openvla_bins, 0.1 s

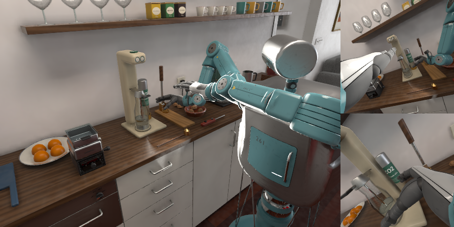R -56 -60 1234, -92 36 -18, -32 -39 86, 96, tips 10 -25 117, 21 104 125, 4 104 126. L 105 -47 883, -8 53 84, 75 59 -30, 29, tips 55 -104 74, 27 -143 97, 4 -153 102. Camera 630, -4 -90 -43

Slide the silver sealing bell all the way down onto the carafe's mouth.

done
